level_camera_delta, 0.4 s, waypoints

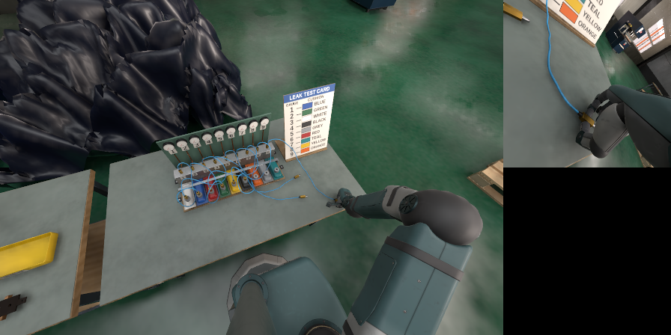R 450 847 284, 8 99 -7, 40 3 92, 2, tips 18 34 106, 20 58 106, 6 44 63. Base. Head 70 60. Camera 1643, 0 87 50, 100 0 0

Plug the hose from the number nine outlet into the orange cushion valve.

R507500512494474482498t501510496i500491496m500501499 B500500500
